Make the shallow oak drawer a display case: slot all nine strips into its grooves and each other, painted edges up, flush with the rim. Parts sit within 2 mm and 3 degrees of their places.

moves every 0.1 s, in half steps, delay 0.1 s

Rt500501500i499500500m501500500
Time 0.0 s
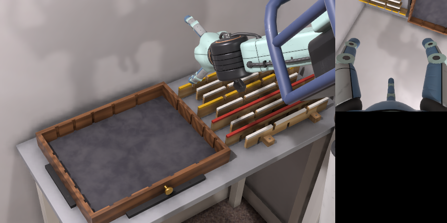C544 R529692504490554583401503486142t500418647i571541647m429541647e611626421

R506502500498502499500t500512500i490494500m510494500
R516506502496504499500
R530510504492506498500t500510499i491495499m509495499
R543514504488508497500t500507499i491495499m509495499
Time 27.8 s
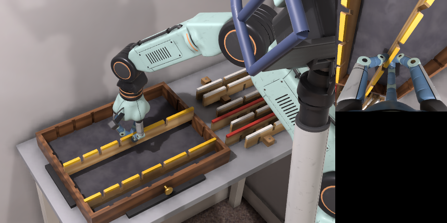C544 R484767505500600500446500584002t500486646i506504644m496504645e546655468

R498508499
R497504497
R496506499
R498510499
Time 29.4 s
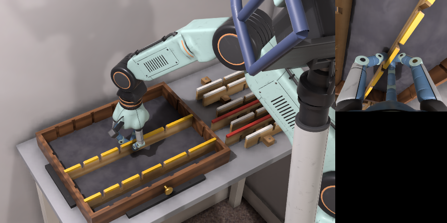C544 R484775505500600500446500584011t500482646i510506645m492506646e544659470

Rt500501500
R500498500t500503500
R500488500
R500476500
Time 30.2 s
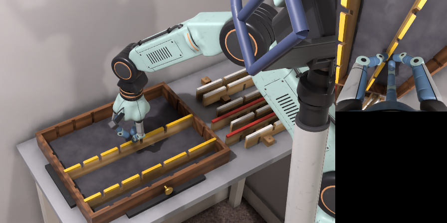C544 R485764506496600503446495584011t500484646i511507645m491507646e550652467

R550442516518500524500t500498500i504502501
R564444522520500524500m495502501
R582446527521500520500i503501501
R593450530520502516500
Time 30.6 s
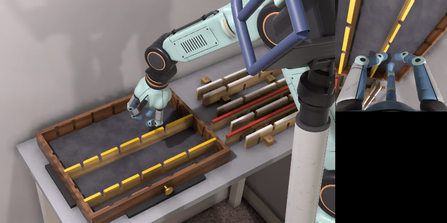C544 R498752511478596517449474582019t500482646i515509646m485509646e568638459

R602456530521502512500
R602464529519502507500
R600474528516502502500
R603482527513502497500
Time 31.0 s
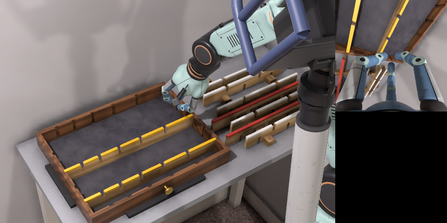C544 R520743518472591531452459577020t500482646i516509646m485509647e584630450

R605490525510502494500
R603498525505502491500
R606508523502502486500
R608514522497502482500
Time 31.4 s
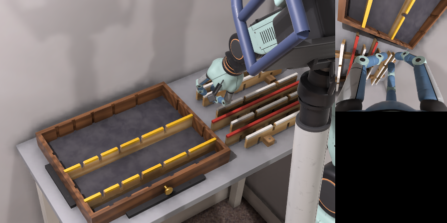C544 R543742523477591536450458576020t500482646i516509646m485509647e591627445

R609522520491502481500
R611532519487502480500
R614542517483502481500
R610548514478502481500
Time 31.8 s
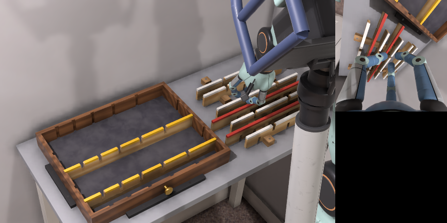C544 R565747527488595529447469579020t500482646i516509646m485509647e591628447

R596552512473502484500
R582556511470502488500
R562560509470500489500
R543556508473500492500
